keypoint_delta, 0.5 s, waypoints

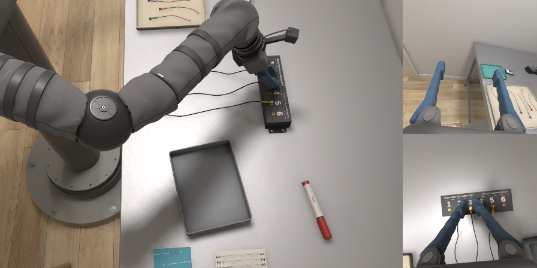R 175 841 555, 44 90 5, 12 0 -99, 14. L -88 700 1194, 93 36 -9, -7 -8 -99, 124. Camera 896, 0 90 43, 100 0 0

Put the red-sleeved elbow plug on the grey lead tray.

R500500500501500486498500514 L500500500
